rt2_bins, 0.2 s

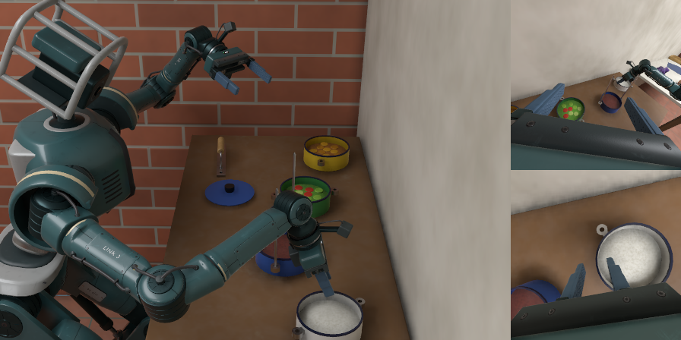R 610 -229 858, 37 4 -93, 6 -100 -1, 40. L 435 239 1118, 69 -64 -34, -66 -75 5, 110. Base. Camera 490 -1352 1775, -2 87 -50, 100 3 0

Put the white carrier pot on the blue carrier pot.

0 129 128 116 126 128 128 255 128 128 128 128 128 128 0 128 128 128
